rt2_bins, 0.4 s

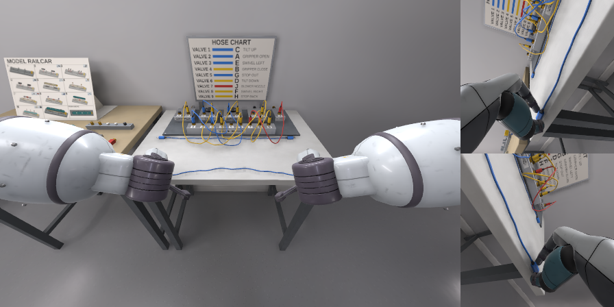R 616 -307 867, 15 -65 -75, 98 0 20, 8, tips 20 41 153, 23 83 155, 9 54 86. L 617 293 868, 14 65 -75, -98 -1 -19, 6, tips 20 -40 153, 23 -79 154, 9 -54 86. Base. Head 0 40. Camera 254 0 1271, 77 0 -64, 0 -100 0

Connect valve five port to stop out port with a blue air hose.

0 124 131 124 106 96 125 236 129 128 128 128 126 128 128 128 132 124 124 124 149 96 130 239 129 127 128 129 129 129 128 128 131 128 128 128 128 128
